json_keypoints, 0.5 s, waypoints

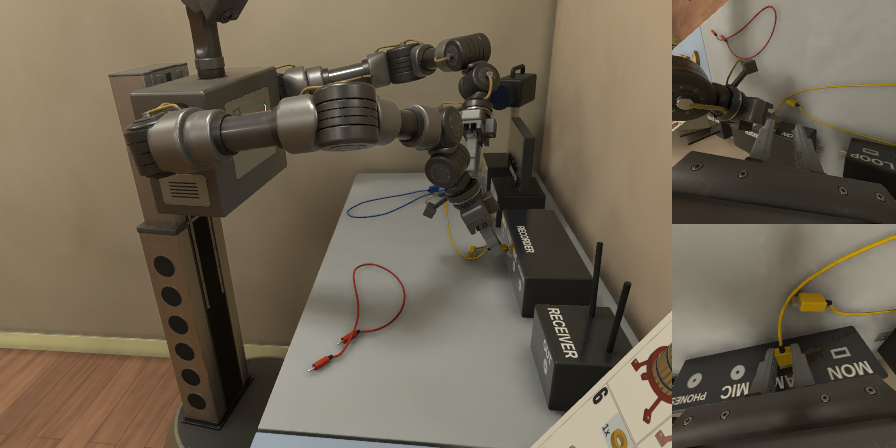R 687 -56 898, 49 7 -87, -14 99 0, 20. L 625 72 1023, 0 -60 -80, 16 79 -59, 27. Base. Camera 676 -1030 1391, -30 86 -41, 95 30 -7
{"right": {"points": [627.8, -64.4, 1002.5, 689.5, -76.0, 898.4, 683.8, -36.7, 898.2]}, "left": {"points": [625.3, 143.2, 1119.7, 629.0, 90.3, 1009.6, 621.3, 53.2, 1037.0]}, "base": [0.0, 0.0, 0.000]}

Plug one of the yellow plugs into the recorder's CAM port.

{"right": {"points": [648.7, -62.3, 1001.5, 710.0, -63.9, 897.9, 707.2, -44.1, 897.9]}, "left": {"points": [622.1, 142.9, 1121.6, 625.6, 89.7, 1011.6, 618.1, 52.7, 1039.2]}, "base": [0.1, 0.0, 0.000]}
